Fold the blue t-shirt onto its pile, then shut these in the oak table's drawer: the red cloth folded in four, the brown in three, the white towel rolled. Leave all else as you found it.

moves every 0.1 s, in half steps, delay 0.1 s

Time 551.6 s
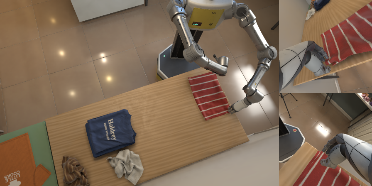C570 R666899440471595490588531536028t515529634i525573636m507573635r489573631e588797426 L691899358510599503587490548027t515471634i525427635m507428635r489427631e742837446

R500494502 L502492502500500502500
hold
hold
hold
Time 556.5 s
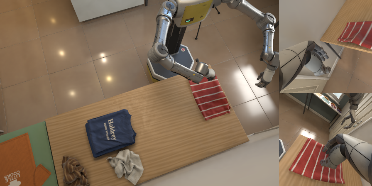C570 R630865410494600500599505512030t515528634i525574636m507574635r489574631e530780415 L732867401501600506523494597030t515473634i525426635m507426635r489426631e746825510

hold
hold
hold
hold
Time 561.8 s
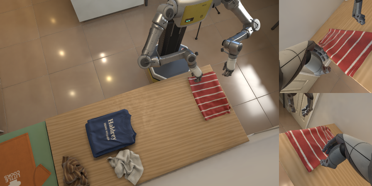C570 R616886420500600500566500425028t515529634i525573636m507573635r489573631e511848436 L675885432500600500507500600028t515472634i525427635m507427635r489427631e734856522

hold
hold
hold
L500498502
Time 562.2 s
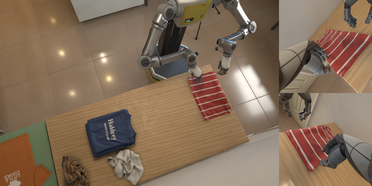C570 R616887420499600500566501425028t515529634i525573636m507573635r489573631e512848436 L669887435500600500505500600028t515472634i525427635m507427635r489427631e730860521

hold
L500498502
L502500502
hold
hold
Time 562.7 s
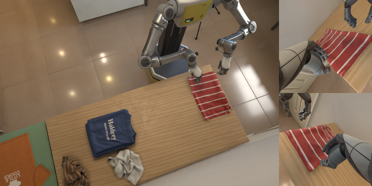C570 R616887420499600500566501425028t515529634i525573636m507573635r489573631e512848436 L669887435500600500505500600028t515472634i525427635m507427635r489427631e731860521

hold
R501530510500502500500t500499500i500501500m500501500r500501500 L487530509500498500500t500501500i500499500m500499500r500499500
R504562521500504500500 L474562513500496500500
R505574525500504498500 L470572517500496500500
R505568523498504498500e506540531 L472568515500496500500
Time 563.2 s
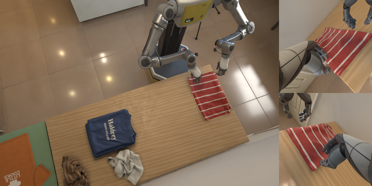C570 R617893422499600500565501424029t515528634i525573636m507574635r489574631e512853439 L666894436500600500504500600029t515472634i525427635m507426635r489426631e727864524

R504552515 L481552510
R503534506 L493532505
R502524504500500500500 L498524502
R502522504 L498522502e498504504
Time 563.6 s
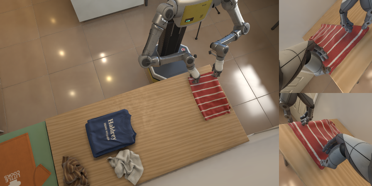C570 R618905425500600500563500422030t515528634i525574636m507574635r489574631e513859445 L662905438500600500502500600030t515473634i525426635m507426635r489426631e722870527

R502522504 L498522502e498502504
R502520502t500503500i500496500m500498500r500498500 L498520502t500497500i500501500m500501500r500502500e495504505
R502512502t501506500i500493500m500495500r500495500 L498512500t501494500i500505500m500504500r500505500e496504502
R502504500i500493500m500495500r500495500 L498504500e498502498
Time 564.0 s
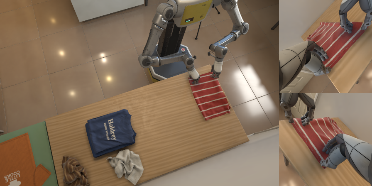C570 R618910425500600500563500422029t515528634i525573636m507574635r489574631e514862447 L662910438500600500502500600029t515472634i525427635m507426635r489426631e722871529

Rt501506500i500492499m500495500r500495500 L498506498t501494500i500505500m500504501r500505500e498502498
R502504498t501506500i500492499m500495500r500495500 L500506498t501494500i500505500m500504501r500505500e498502498
R502504498t501506500i500493500m500495500r500495500 L500506498i500505500m500504500r500505500e500502498
Rt501506500i500494500m500495500r500495500 L500506498t501493499i500505500m500505500r500505500e500500498
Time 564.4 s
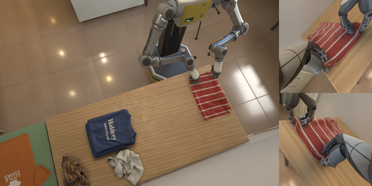C570 R619910425500600500563500422017t516533635i525564636m507567635r489568631e514862446 L662910438500600500502500600020t515468635i525432635m507431635r489433631e721871528

R500504496t501507500i500494500m500495500r500495500 Lt501497499i500505500m500505500r500505500
R502504496t501507499i500493499m500495499r500495500 L500506498i500505500m500505500r500505500
Rt500502499i500494499m500494500r500494500 L502506498i500506500m500505500r500505500
R502504498i499494499m500495500r500494500 L502506498i500506500m500505500r500505500
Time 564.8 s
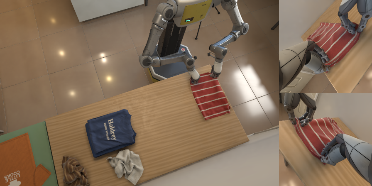C570 R619910425500600500563500422005t516538635i525557636m507561635r489561632e515862446 L662910437500600500502500600014t516467635i525438636m507436635r489439631e721871527

R502504496m500495500r500494500 Li500506500m500505500r500505500
Rm500494500r500494500 L500506500i500507499m500505500r500505500
Ri500499500m500495500 Lt500498500i500507499m500506500r500505500
Rt501507498m500499499 Lm500506500
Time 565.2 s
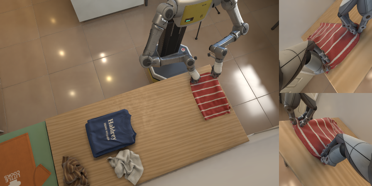C570 R620910424500600500563500422001t516536635i525551635m507555636r489554632e515862446 L662910436500600500502500600008t516467635i525444636m507440636r489445632e721871527

Rt502516496i498494498m499497498 L502506504t501494499i499503499m500502499
Rt503524492i497491496m499495497 Lt502484496i498506498m499504498
Rt503524491i497489495 Lt503476493i497509496m499506497
Rt502520492 Lt503475491i497511495
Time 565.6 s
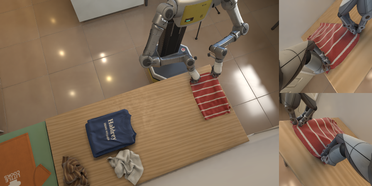C570 R620910424500600500563500422000t517542634i524551635m506553635r489552632e515862446 L662910436500600500502500600002t516465635i525449635m507444635r489448632e721871527

Rt501517493 Lt502479492
Rt501517493m500496498 Lt502480492m500505497
Rt501517493 Lt502482493i497509496
Rt501517493 Lt502482493
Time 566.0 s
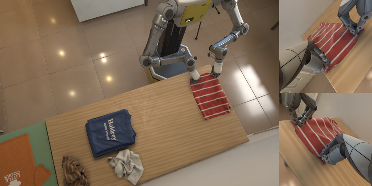C570 R620911424500600500563500422000t518545633i526551635m506551634r489551632e515862446 L662910436500600500502500600000t517458633i525451634m506445635r489448632e721871527

R498492500t501517493 L502494500t502482493m500506498
R498474496t501517493 L502478496t502482493
R499460492t501517493 L503462494t502482494
R499454494t501517493 L502456496t502482493
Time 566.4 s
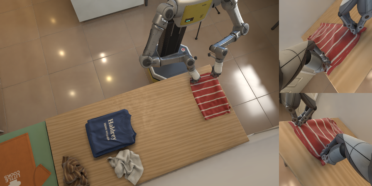C570 R620908423500600500563500422000t518545633i526552635m506550634r489551632e515861445 L662908435500600500502500600000t517458633i526451634m507446635r489448632e721871526

R501454488t501517493 L505454491t502482493m499506497
R505456476t501517493e508468469 L507454479t502482493m499507497
R508456469t501516493i495490495m500498498r500504500 L508456469t502482493
R508456467t501516493i496491495 L508456467t502482493
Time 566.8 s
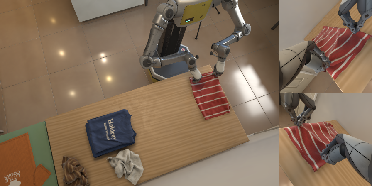C570 R620899420500600500563500422000t518546633i526552635m506550634r489551632e515856440 L663899433500600500502500600000t517457633i526451634m507445635r489449632e723867521

R508456467t501516493 L508456469t502482493
R508456469t501513495i498491496m500499499 L508456471t502482493
R508454469t501503499i498496499m500501501 L508454471t502482493e506472463
R508454469t499497501i499499500m500502502 L508454469t502482493e506470463
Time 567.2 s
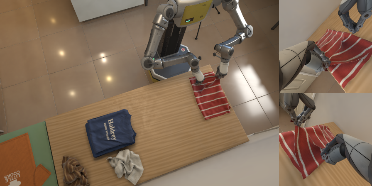C570 R622890412500600500563500422000t518547632i526554635m507551634r489555632e517849434 L665890425500600500502500600000t517456633i526450634m506446636r489449632e724863513

R505466476i499499499m499502501 L507466477t502482493e503478472
R501484490t500498500 L503484490t502482493
Rm500501500 Lt501483493
Lt501482493
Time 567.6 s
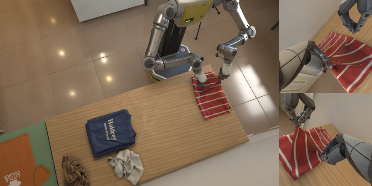C570 R623883407500600500563500422000t518544633i525555635m506553635r489555632e519844431 L666883420500600500502500600000t518456633i526450634m507445636r489449632e725858507

R500498502 Lt501483493
Ri500498500 Lt501483493
Lt501483493
R502500500t500501500 L500500500t501483493
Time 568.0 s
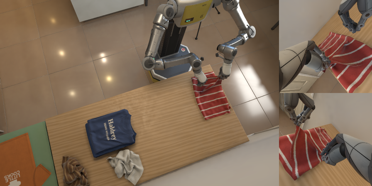C570 R623883407500600500563500422000t517543633i525555635m506554635r489555632e519844431 L666883420500600500502500600000t518456633i526450634m506445636r489449632e725858507

Lt501483493
Lt501483493
Rt500502500i499498499 Lt501483493
Rt500502500 Lt501483493
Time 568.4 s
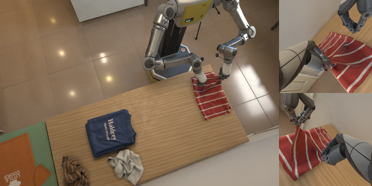C570 R624883407500600500563500422000t517543633i525554636m506554635r489555632e519845431 L666883420500600500502500600000t518456633i526450634m507445636r489448632e725858507

Rt500502500 Lt501483493
Lt501483493
Lt501483493
Lt501483493
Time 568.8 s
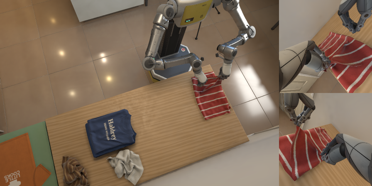C570 R624883407500600500563500422000t517544634i525555635m506554635r489555632e519845431 L666883420500600500502500600000t518455633i526450634m506445636r489448632e725858507

Lt501483493
Lt501483493
Lt501483493
Lt501483493
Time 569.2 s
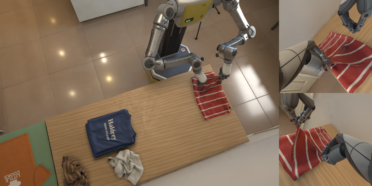C570 R624883407500600500563500422000t517544634i525555635m506554635r489555632e519845431 L666883420500600500502500600000t518455633i526450634m506445636r489448632e725858507

Lt501483493
Lt501483493
R498498502 Lt501483493
R482496502500498500500t499499500i500501500m500503500r500503500 L492494503500502500500t501483493
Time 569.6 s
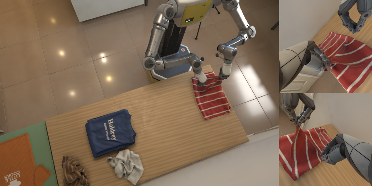C570 R624883407500600500563500422000t517544634i525555635m506554635r489555632e519845431 L666883420500600500502500600000t518456633i526450634m507445636r489448632e725858507

R462492501500496500500t498491501i500510501m500508501r500511500 L480490502500506500500t501483493
R451488502500494500500t497485501i500512500m500513500r500517501 L472486501498508500500t501483493
R449490502500494500500t498486500i500519501m500516500r500512500 L470486502498510500500t501483493
R449490502500494500500i500512500m500513500r500509500 L470488502500510500500t501483493
